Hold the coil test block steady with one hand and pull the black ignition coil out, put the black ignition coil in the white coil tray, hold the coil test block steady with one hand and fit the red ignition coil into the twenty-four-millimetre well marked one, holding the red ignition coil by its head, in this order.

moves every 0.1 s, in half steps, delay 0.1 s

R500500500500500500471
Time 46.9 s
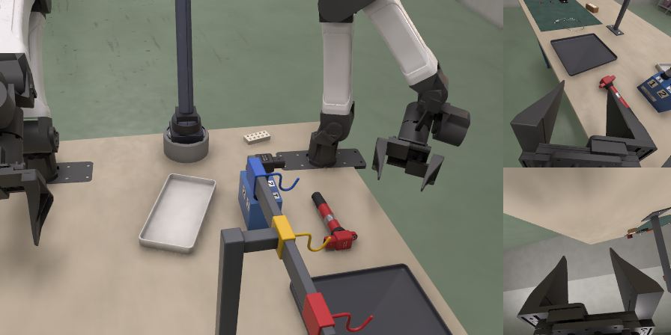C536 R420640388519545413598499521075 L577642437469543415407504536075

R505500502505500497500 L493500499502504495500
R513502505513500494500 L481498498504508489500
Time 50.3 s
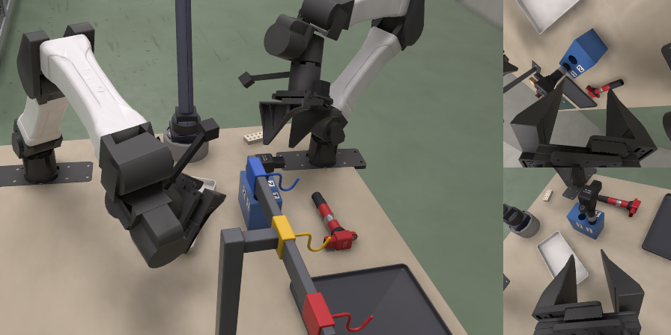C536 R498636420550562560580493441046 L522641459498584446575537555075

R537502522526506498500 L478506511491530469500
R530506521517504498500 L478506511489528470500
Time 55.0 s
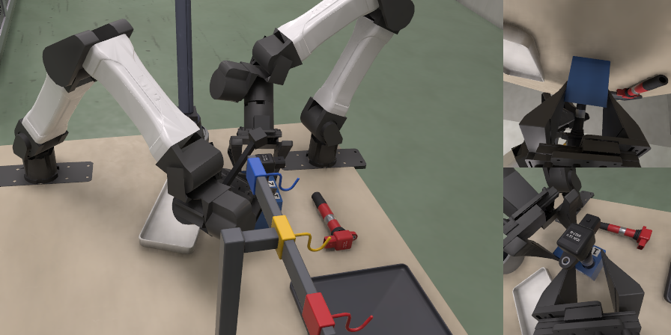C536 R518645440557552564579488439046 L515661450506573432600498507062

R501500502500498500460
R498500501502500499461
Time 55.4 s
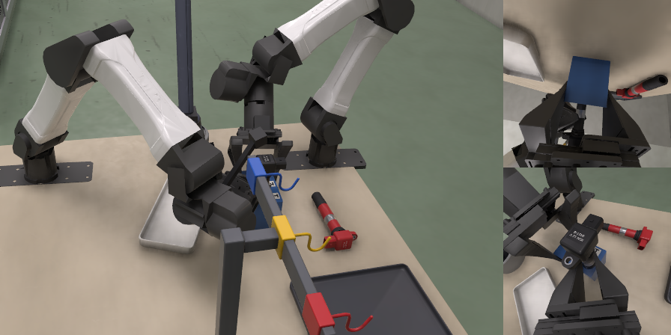C536 R518644440557551564579488440021 L515661450506573432600498507062

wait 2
R504482503505498493500 L505514520513504498500
R505462506508496485500 L510528539524506495500
R505442511514494478500 L515540562537508493500
R504422513519492471500 L522550576547510490500
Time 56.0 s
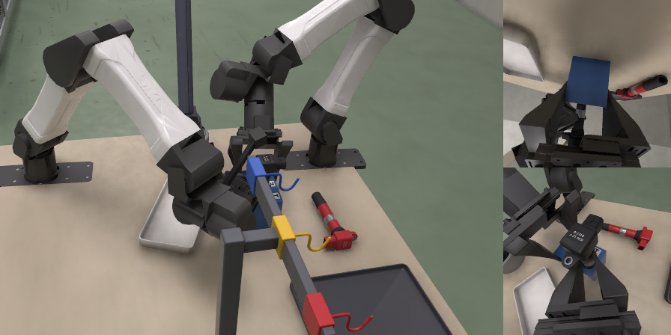C536 R518644440558551564579487440021 L515662451506574433600497507062

R503402516523488464500 L522552585552510492500
R501382520528486457500 L522552590555512493500
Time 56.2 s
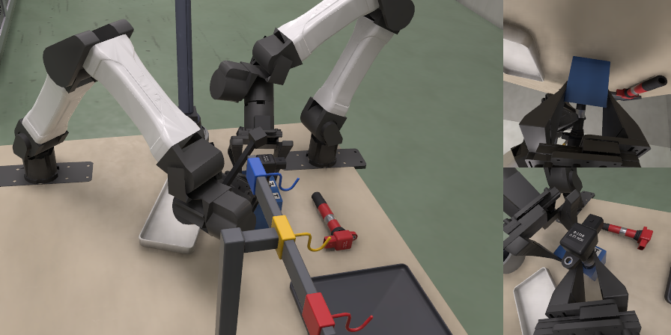C536 R519643440558550564578487439021 L516663452507575435600496507062

R500360522534484452500 L518548587
R498344523539482448500
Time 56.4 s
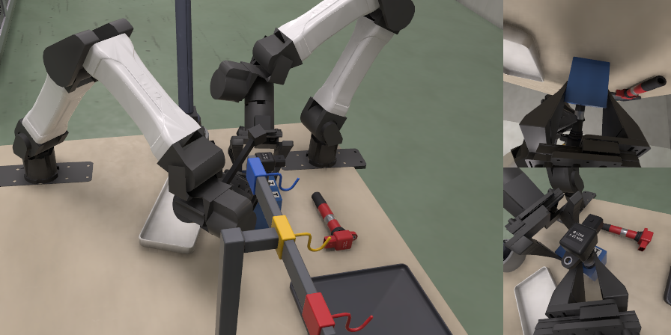C536 R519642440559550564578485440021 L516663452508576435600496507062

R496346524542480448500
hold
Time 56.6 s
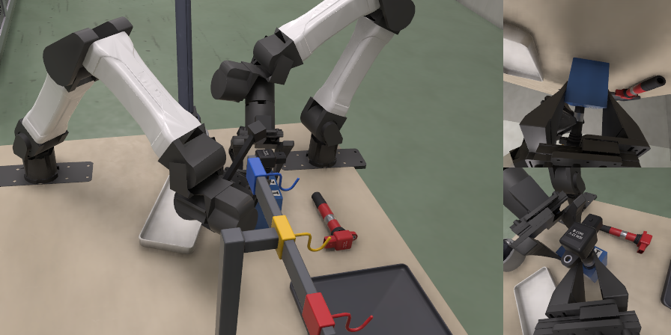C536 R519640440560550563578481441021 L517663452509575435600495508061

R493362526
R492366524
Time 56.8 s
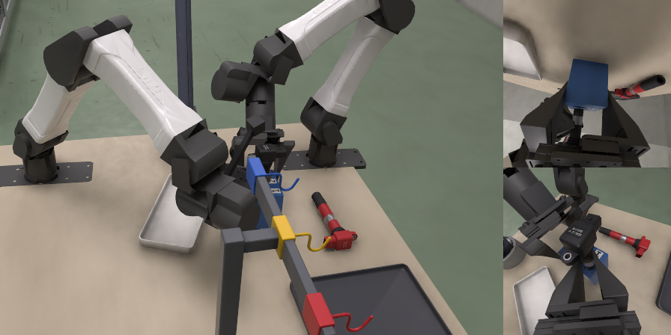C536 R519639440560550563579478443021 L517663452509575434600496508061

R490364525551484459500 L512550592555516495500
R486344527555480453500 L517556607564516493500
R483322528560476446500 L522560623572516493500
